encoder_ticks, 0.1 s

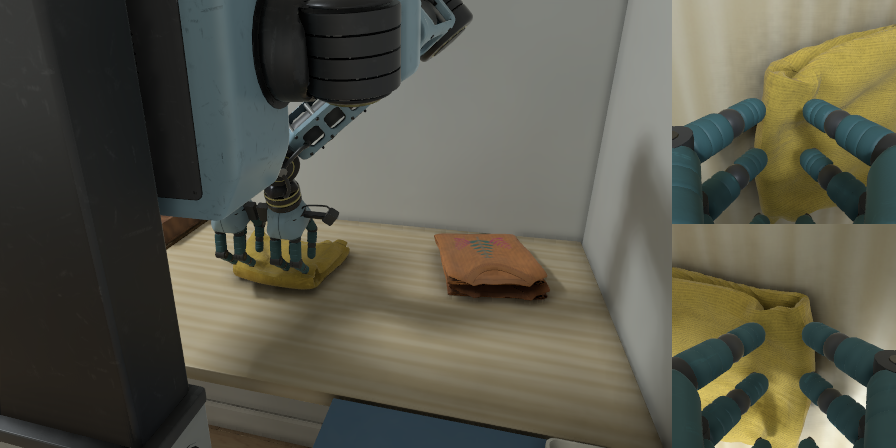R joints 100 13 -134 127 -129 62 128, 338 -62 67, 33 -1 -94, -94 2 -33, 22, tips 19 -19 130, 19 19 131, -19 18 130, -19 -19 130. L joints 100 10 -133 125 -127 61 127, 340 45 67, 33 -1 -94, 94 -1 33, 22, tips 18 19 130, 19 -19 130, -19 -19 130, -19 19 131. Torso joints 757. Base. Camera -415 -365 465, 89 27 -38, 28 -96 -2
3186,2201,524,3491,581,2755,3508,22,19,-19,130,19,19,131,-19,18,130,-19,-19,130,3189,2165,532,3466,598,2739,3498,22,18,19,130,19,-19,130,-19,-19,130,-19,19,131,757,0,0,2048

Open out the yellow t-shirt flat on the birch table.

3198,2236,556,3477,643,2747,3430,21,19,-20,131,19,20,132,-19,20,131,-19,-21,131,3220,2184,546,3455,662,2714,3436,20,18,20,131,19,-20,131,-19,-20,131,-19,20,132,756,0,0,2048
